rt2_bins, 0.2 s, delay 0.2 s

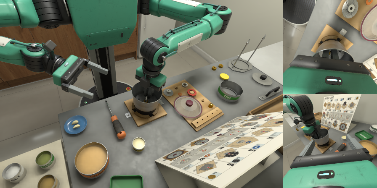R 509 -167 182, 63 73 -26, 76 -65 0, 110. L 536 24 62, -1 0 -100, 91 42 -1, 8. Base. Camera 906 -230 550, -58 35 -74, 46 89 6

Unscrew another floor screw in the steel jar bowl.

0 128 128 128 128 128 128 0 128 127 128 128 129 190 202 128 128 128
